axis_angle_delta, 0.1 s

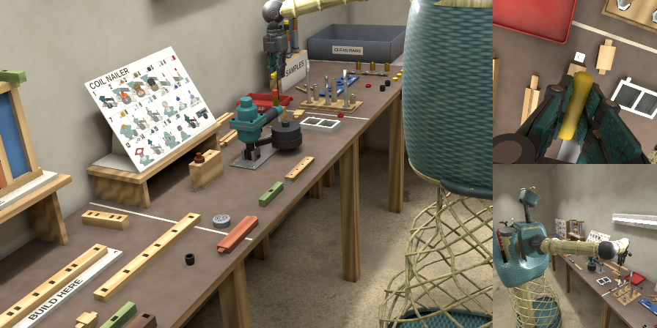R 738 -578 186, 1 3 -100, -99 15 0, 17. Base. Camera 13 1521 845, 35 -84 -42, -93 -35 -9

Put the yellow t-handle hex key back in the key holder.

position: -0.1 0.0 -1.0; rotation: -0.99 -0.04 -0.15 0.1; gripper: 0.0
